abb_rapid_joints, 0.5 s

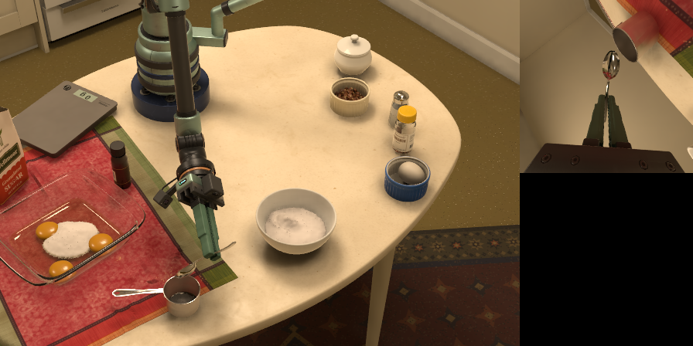R joints -19 48 113 -58 -48, 566 195 128, 93 32 -21, -36 59 -72, 6. Camera 1506 404 1190, -73 -10 -68, -13 99 -1
MoveAbsJ [-19.0,47.5,112.7,-58.4,-47.6], vmax, fine, tool0;
g_MoveTo 5.8;

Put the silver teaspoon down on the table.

MoveAbsJ [-21.6,21.5,124.5,-21.9,-30.0], vmax, fine, tool0;
g_MoveTo 0.4;
